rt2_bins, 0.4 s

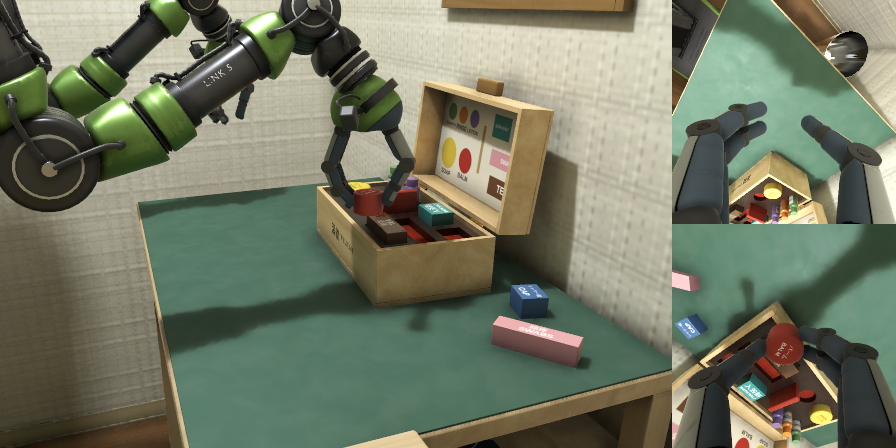R 571 -215 155, 3 -2 -100, -84 54 -4, 32, tips 0 -25 145, 12 23 146, -12 24 147. L 476 260 191, 0 0 -100, 82 58 0, 36, tips 0 27 145, 12 -26 146, -12 -26 146. Base. Camera 269 -938 397, 31 89 -34, 94 -34 0

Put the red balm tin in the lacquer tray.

0 134 173 128 127 128 143 221 128 128 128 128 128 128 128 128 128 128 128 128 128 128 128 181 128 128 128 128 128 128 128 128 128 128 128 128
